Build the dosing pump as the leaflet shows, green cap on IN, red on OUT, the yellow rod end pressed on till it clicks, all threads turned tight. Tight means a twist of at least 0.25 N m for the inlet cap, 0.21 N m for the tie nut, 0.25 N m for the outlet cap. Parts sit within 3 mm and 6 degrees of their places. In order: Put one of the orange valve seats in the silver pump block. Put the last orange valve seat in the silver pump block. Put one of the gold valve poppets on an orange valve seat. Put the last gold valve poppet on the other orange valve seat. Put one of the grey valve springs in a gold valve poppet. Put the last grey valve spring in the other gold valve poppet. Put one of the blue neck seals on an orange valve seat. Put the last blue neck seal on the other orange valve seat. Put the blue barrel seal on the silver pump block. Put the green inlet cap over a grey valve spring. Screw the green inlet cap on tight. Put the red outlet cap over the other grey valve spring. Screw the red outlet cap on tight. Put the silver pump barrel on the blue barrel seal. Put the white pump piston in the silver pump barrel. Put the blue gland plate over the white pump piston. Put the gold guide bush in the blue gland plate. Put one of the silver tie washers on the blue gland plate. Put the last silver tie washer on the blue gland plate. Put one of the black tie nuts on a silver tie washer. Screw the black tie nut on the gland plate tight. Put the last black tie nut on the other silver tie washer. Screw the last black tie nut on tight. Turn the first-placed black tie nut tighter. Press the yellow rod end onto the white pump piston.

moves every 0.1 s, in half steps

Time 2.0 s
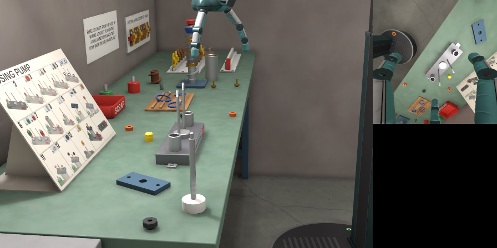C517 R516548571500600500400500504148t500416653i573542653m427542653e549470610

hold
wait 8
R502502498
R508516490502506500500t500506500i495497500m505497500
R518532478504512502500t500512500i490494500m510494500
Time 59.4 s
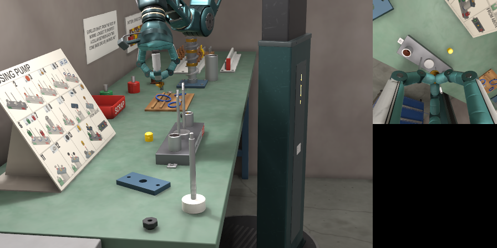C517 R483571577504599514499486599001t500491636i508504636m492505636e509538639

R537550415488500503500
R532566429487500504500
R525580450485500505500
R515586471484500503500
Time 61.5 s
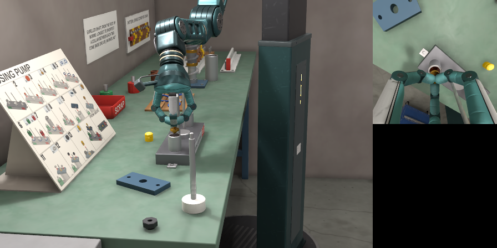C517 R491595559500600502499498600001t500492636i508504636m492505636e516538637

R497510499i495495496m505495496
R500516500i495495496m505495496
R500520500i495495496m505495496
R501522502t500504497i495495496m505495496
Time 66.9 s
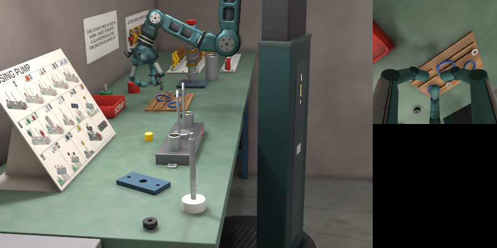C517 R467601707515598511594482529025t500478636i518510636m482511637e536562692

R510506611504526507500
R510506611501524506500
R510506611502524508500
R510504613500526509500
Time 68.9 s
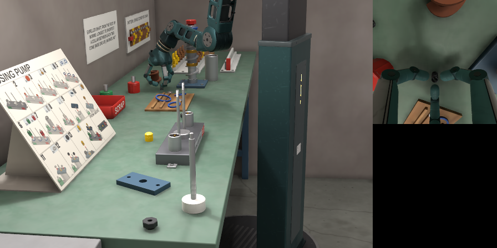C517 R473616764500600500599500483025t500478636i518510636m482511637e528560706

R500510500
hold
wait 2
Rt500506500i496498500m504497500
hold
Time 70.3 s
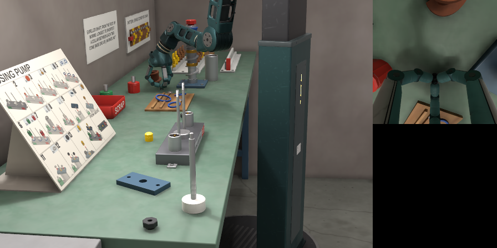C517 R473617764500600500599500483010t500486636i512507636m489506636e528560706

R500492500
R501474497500498500500i494497496
R503456488500492500500
R505446469502482499500
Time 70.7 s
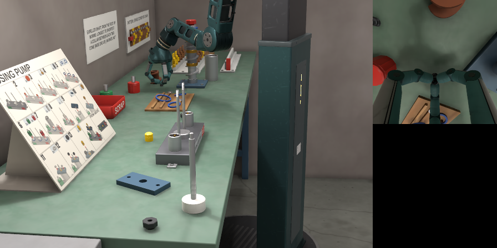C517 R473612763500600501599500486009t500487635i511506636m489506636e528560706

R509446445501472497500
R514452424499466498500
R517462412499462498500
R518468404499462498500
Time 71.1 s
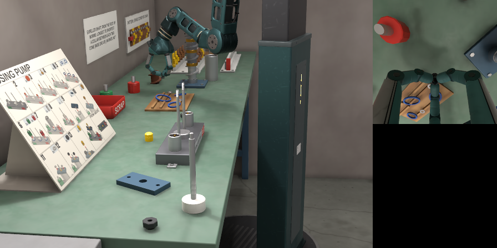C517 R476601748501600502600499510009t500487635i511506636m489506636e533562699

R517474403499462498500
R517478403499462498500
R519478402499462498500
R519480402499464498500
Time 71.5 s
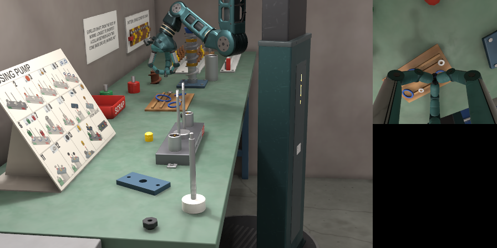C517 R480596726501600503593498538009t500487635i511506636m489506636e540562690

R519480402498464496500
R519480402498462496500
R519482402497462499500
R519482402497464499500
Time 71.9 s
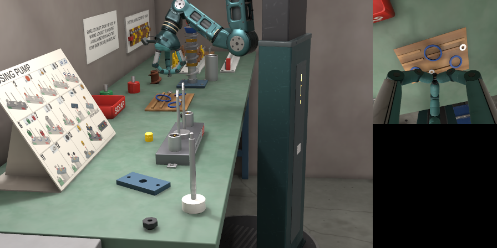C517 R484591705502600503579496562009t500487635i511506636m489506636e550561686

R519482402497464499500
R519482402497462499500
R518484400496462497500
R518486400496464497500
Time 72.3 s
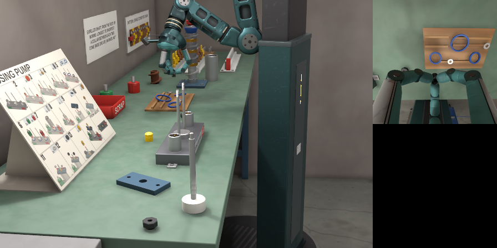C517 R489587684502600504558496581009t500487635i511506636m489506636e555560690

R518488400497464499500
R517490398497462499500
R514494397496462497500
R514496397496464497500
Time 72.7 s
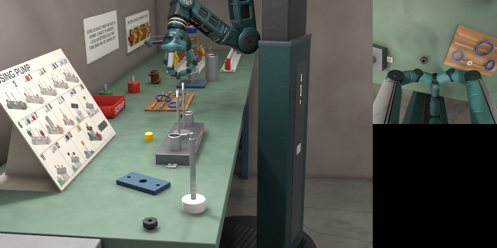C517 R493585662502600504533495594009t500487635i511506636m489506636e550561696

R514500395496464500500
R512502396496464500500
R512506396496462500500
R512510396496462500500
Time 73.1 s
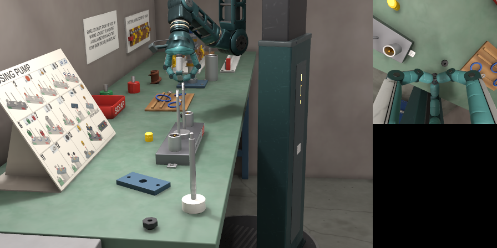C517 R496586640501600503506497600009t500487635i511506636m489506636e539562693

R512514396496462500500
R512518396496464500500
R510526406496466500500
R509536418496468500500
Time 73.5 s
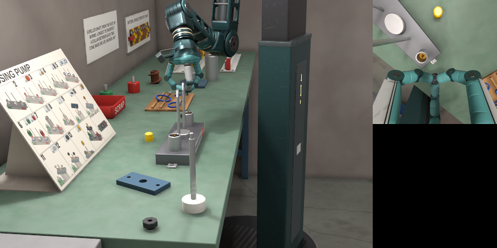C517 R499590619500600502478498598009t500487635i511506636m489506636e531561682

R504540440496474500500
R500538469498484501500
R499528489498492501500
R499514498t500503499i494496495m506495495
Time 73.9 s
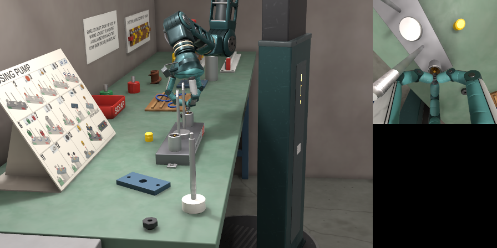C517 R500597611500600501465499594009t500487635i511506636m489506636e529561679

Rm506495495
Rm506495495
Rm506495496
R499500498498500501500m506495496
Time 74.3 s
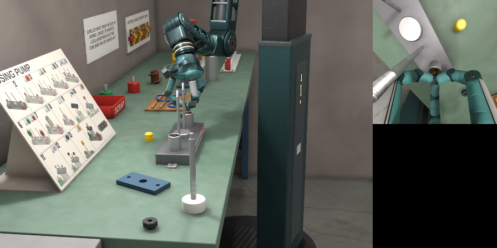C517 R500598611500600500465499594009t500487635i511506636m489506636e529561679

R499500498495500503500m506495496
R499500498491500504500i495496496m506495496
R497500499489500505500i495496496m506495496
Ri495496496m506495496
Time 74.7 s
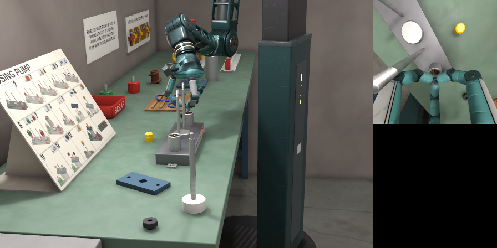C517 R499598611497600494465504594009t500487636i511506636m489506636e531561682

R499498498496500502500i495496496m506495496
Ri495496496m506495496
Ri495496495m506495495
Ri495496496m506495495
R501500502i495496496m506495495
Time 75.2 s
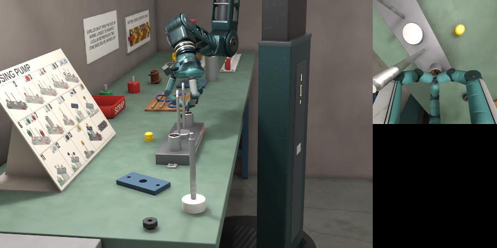C517 R499598610496600493465505593009t500487636i511507635m489506636e531561682

Ri494496496m505495495
R501502502i495496496m505495495
Ri495496496m505495495
Ri495496496m505495495
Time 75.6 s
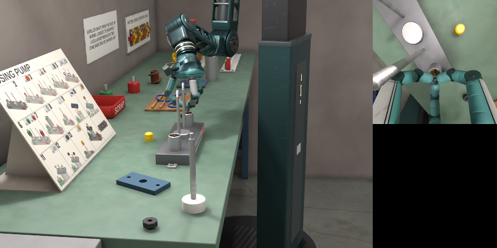C517 R499598610496600493465505593009t500487636i511507635m489506636e531561682

Ri495496496m505495496
Ri495496496m505495496
Ri495496496m505495496
R500500500502500495500i495496496m505495496
R499500498505500491500i495496496m505495496
R498498496506500490500i495496496m505495496
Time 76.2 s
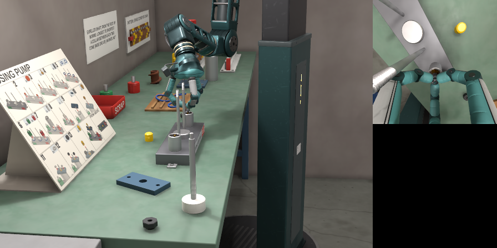C517 R499598610500600495465505594009t500487636i511507635m489506636e530561681

R499498498506500490500i495496496m505495496
Ri495496496m505495496
R498500501501500497500i495496496m505495496
Ri495496496m505495496
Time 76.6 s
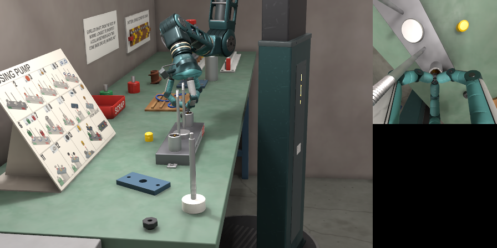C517 R499598610504600498465504594009t500487636i511507635m489506636e528560679

Ri495496496m505495496
Ri495496496m505495496
Ri495496496m505495496
R499500498i495496496m505495496
Ri495496496m505495496
R501500497i495496496m505495496
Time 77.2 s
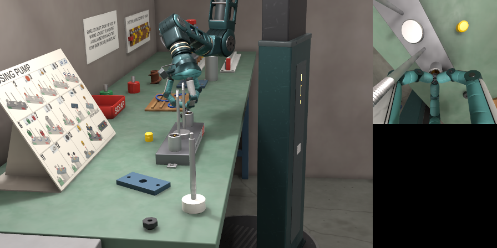C517 R499598610504600498465504594009t500487636i511507635m489506636e528560679

Ri495496496m505495496
R500500500i495496496m505495496
Ri495496497m505495496
R499500503502500499500i495496497m505495496
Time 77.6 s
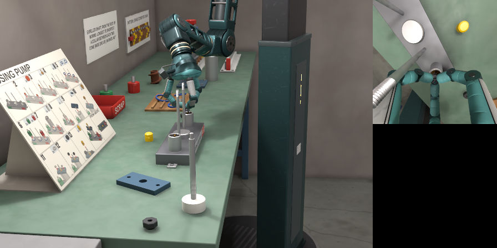C517 R499598610504600498465504594009t500487636i511507636m489506636e528560678

R501500502507500496500i495496497m505495496
R500502500510500497500t500503498i495495496m505495496
R500510500i495495496m505495496
R500518500i495495496m505495496
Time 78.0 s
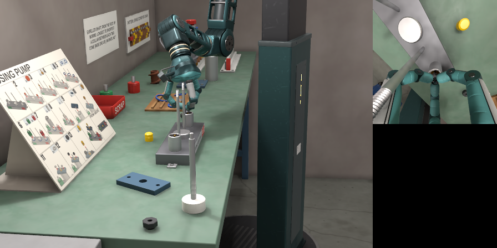C517 R499600610506600503465500594009t500487635i511507636m489506636e527560677

R501520502i495495496m505495496
R501514502i495495496m505495496
Ri495495496m505495496
Ri495495496m505495496
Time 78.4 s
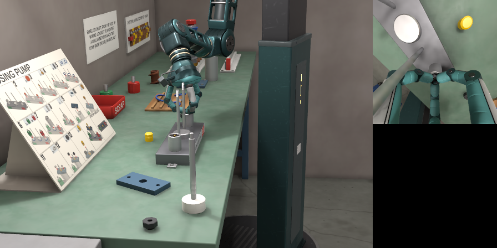C517 R499602610506600503465500594009t500487635i511507636m489506636e527560677

Ri495495496m505495496
Ri495495496m505495496
Rt500502499i497498498m503497498
Rt500500501i499500500m501500500
Rt500499500i501500500m499500500
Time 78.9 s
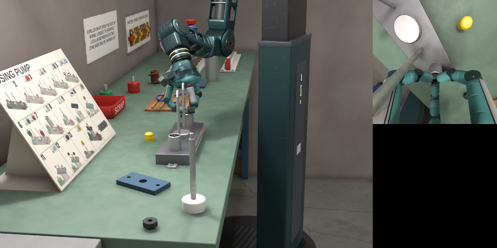C517 R499602610506600503465500594011t500486636i512507636m488507636e527560677

Rt500498500i501501500m499501500
Rt500497499i502501499m498501499
Rt500497499i503501499m498501499
Rm498501500
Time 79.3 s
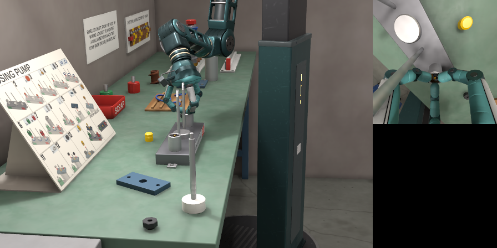C517 R499602610506600503465500594016t500483635i514508635m486508636e527560677

Rt500498500i502501500m498501500
Rt500499501i502501501m498501501
Rt500499501
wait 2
R499486503t500497500i502501500m497502500
R496472511
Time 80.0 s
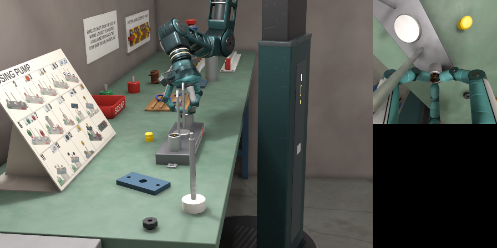C517 R499601611506600503465500594021t500481636i516509636m484509637e527560677

R491470536501504502500i502501500
R484478563502508504500
R479484588501516506500
R475490603502524508500
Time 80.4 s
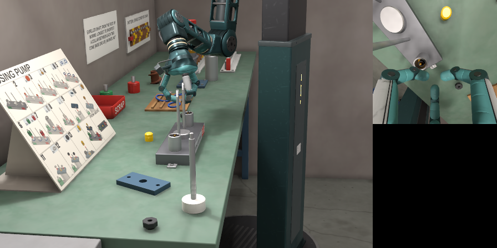C517 R496596623503600502471499596026t500479636i518510636m481511637e531561684

R473496609504528507500
R470500608504530507500
R469500606501530506500
R469502606501530506500
